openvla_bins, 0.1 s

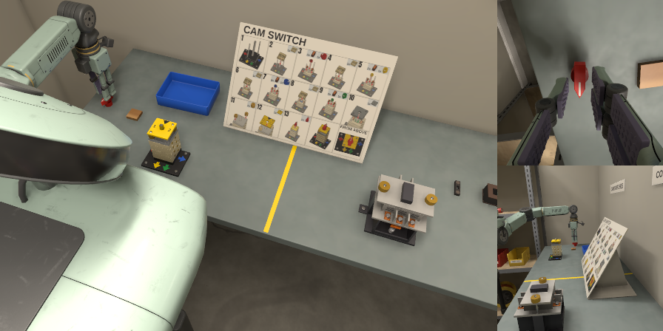R -437 -227 1182, -2 60 80, 89 38 -26, 26. Base. Camera 885, 2 -59 -80

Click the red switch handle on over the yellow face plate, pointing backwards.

128 129 130 128 128 128 55 128 128 128
